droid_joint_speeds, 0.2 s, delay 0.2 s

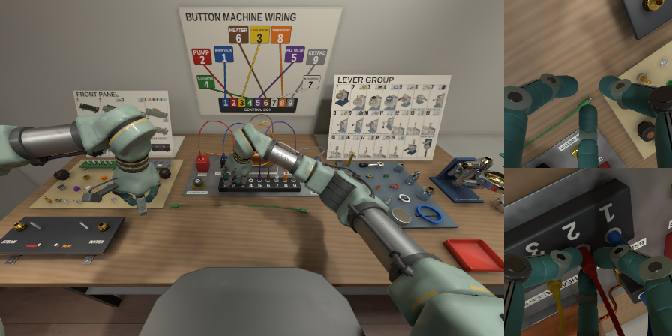R joints 68 6 -66 79 -157 102 173, 598 71 51, 30 26 -92, 71 58 39, 11, tips 0 -14 144, 12 7 145, -10 6 145. L joints 100 52 -94 125 -138 135 112, 401 302 149, 0 29 -96, 0 96 29, 23, tips 0 20 146, 17 -9 146, -17 -10 146. Torso joints 308. Base. Head 0 42. Camera 110 2 549, 73 0 -68, 0 -100 0

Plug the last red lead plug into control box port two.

[0.05, 0.00, 0.01, 0.02, 0.02, 0.05, 0.00, 0.91, 0.000, 0.000, 0.000, 0.000, 0.000, 0.000, 0.000, 0.000, 0.000, 0.00, 0.00, 0.00, 0.00, 0.00, 0.00, 0.00, 0.84, 0.000, 0.000, 0.000, 0.000, 0.000, 0.000, 0.000, 0.000, 0.000, 0.000, 0.000, 0.000, 0.00, 0.00, 0.00]
